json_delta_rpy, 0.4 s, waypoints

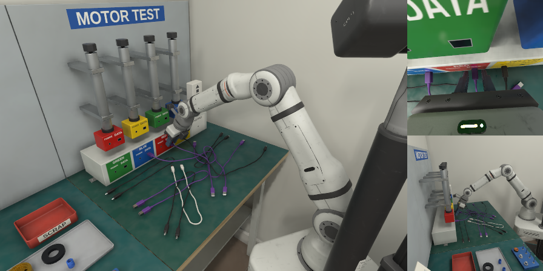R 673 339 54, 43 28 -86, 55 -84 0, 30. Base. Camera -268 484 616, 83 -26 -49, -30 -95 0

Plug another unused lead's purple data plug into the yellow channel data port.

{"arm": {"position": {"x": -54.0, "y": -19.8, "z": 39.0}, "rotation": {"roll": 0.0, "pitch": 0.0, "yaw": 13.7}}, "base": {"forward": 0.3, "left": 0.0, "turn_left": 0.0}}
